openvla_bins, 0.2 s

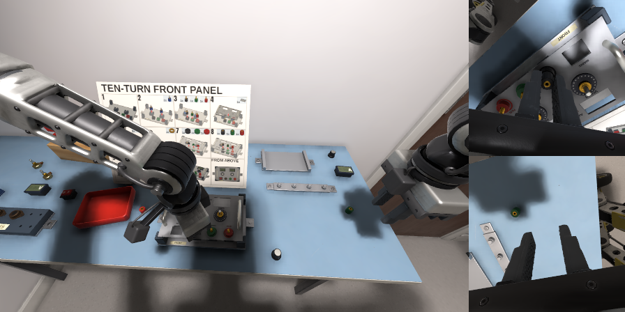R 310 111 368, 0 70 72, -6 72 -69, 30. L -93 162 409, 0 70 72, -57 -59 57, 14. Base. Head 0 46. Camera 471, 0 -70 -72

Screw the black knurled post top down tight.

128 128 128 128 128 128 70 128 128 129 129 187 189 68 128 128 128 128 128
